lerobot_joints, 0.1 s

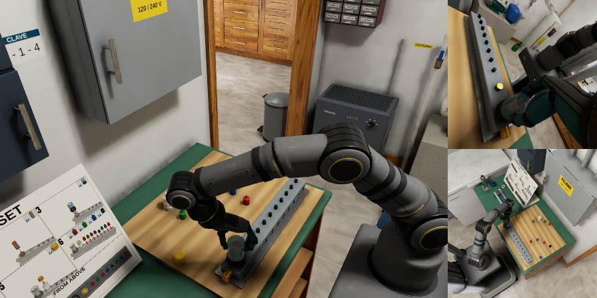R joints -37 41 -10 76 2 100 173, 400 177 928, -1 -1 -100, -83 -56 1, 35, tips 13 15 105, 17 62 105, 3 62 105. Torso joints 531. Base. Camera 113 639 1579, 47 -68 -57, -83 -55 -2
{"j1.pos": -36.9, "j2.pos": 41.4, "j3.pos": -9.9, "j4.pos": 76.0, "j5.pos": 2.4, "j6.pos": 100.3, "j7.pos": 172.6, "grip.pos": 43, "thumb_x.pos": 12.7, "thumb_y.pos": 14.5, "thumb_z.pos": 104.6, "index_x.pos": 17.3, "index_y.pos": 62.1, "index_z.pos": 104.9, "middle_x.pos": 3.2, "middle_y.pos": 61.6, "middle_z.pos": 105.1, "t1.pos": 530.7, "forward.pos": 0.0, "left.pos": 0.0, "turn_left.pos": 0.0}

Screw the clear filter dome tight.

{"j1.pos": -50.8, "j2.pos": 47.8, "j3.pos": -38.9, "j4.pos": 75.5, "j5.pos": 27.0, "j6.pos": 104.5, "j7.pos": 174.8, "grip.pos": 25, "thumb_x.pos": 14.4, "thumb_y.pos": 37.0, "thumb_z.pos": 99.4, "index_x.pos": 16.6, "index_y.pos": 47.7, "index_z.pos": 101.4, "middle_x.pos": 3.3, "middle_y.pos": 53.4, "middle_z.pos": 103.3, "t1.pos": 531.2, "forward.pos": 0.1, "left.pos": -0.1, "turn_left.pos": 0.0}
